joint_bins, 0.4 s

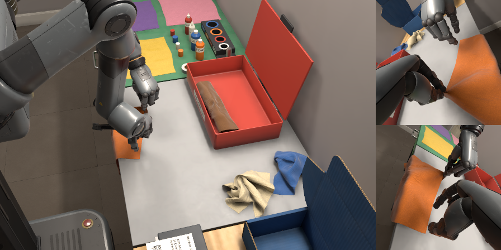R joints 123 20 -142 127 160 30 -29, 387 -18 52, -1 -1 -100, 44 90 -1, 18, tips 17 23 123, 26 70 125, 6 44 75, -13 40 67. L joints 84 73 -126 123 41 -6 30, 442 135 48, 0 0 -100, -37 93 0, 0, tips 13 -40 124, 24 -48 124, 6 -45 63, -14 -43 56. Torso joints 690. Base. Camera 300 -844 971, 20 67 -72, 96 -28 1

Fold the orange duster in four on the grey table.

128 124 129 128 135 131 128 49 128 128 128 128 128 128 128 128 128 128 128 128 128 128 128 128 128 128 128 0 128 128 128 128 128 128 128 128 128 128 128 128 128 128 128 128
